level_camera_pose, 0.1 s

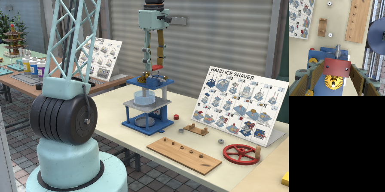R 38 347 1373, 0 100 0, -69 0 -72, 71. Base. Camera 686, -1 35 94, 100 3 0
R509587593500600500431500428071 B500500500

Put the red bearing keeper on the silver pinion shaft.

R509587593500600500431500428061
